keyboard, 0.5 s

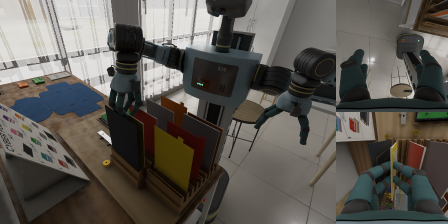R -120 310 457, -9 99 -11, 67 14 73, 0, tips 19 -6 131, 19 8 131, -19 8 131, -19 -6 131. L 384 342 445, 0 100 0, -85 0 53, 112, tips 19 66 131, 19 -66 131, -19 -66 131, -19 66 131. Base. Camera 576, 3 55 84, 100 -5 0

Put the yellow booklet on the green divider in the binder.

R> a2 r31 i2 l2 thumb 0 0 1 index 0 1 1 ring 0 0 1
